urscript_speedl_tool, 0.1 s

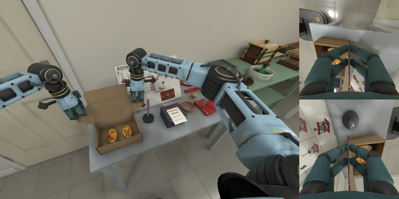R -67 426 438, -8 100 -2, 25 0 -97, 0, tips 19 -9 131, 19 6 131, -19 6 131, -19 -8 131. L -318 426 338, 8 100 4, -49 0 87, 0, tips 19 7 131, 19 -7 131, -19 -6 130, -19 8 129. Base. Head -22 44. Camera 605, 0 70 72, 100 0 0

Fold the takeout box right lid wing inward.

speedl(in_tool([-0.004, 0.046, -0.007, 0.09, 0.01, 1.13]), a=5) # right
rq_move(255) # right
set_thumb([0.000, 0.000, 0.000]) # right
set_index([0.000, 0.000, 0.000]) # right
set_middle([0.000, 0.000, 0.000]) # right
set_ring([0.000, -0.014, 0.008]) # right
speedl(in_tool([-0.007, -0.049, 0.002, -0.10, 0.01, -1.13]), a=5) # left
rq_move(255) # left
set_thumb([0.000, 0.000, 0.000]) # left
set_index([0.000, 0.000, 0.000]) # left
set_middle([0.000, 0.000, 0.000]) # left
set_ring([0.000, 0.000, 0.000]) # left
set_base([0.000, 0.000, 0.00])
set_head([0.00, 0.00])
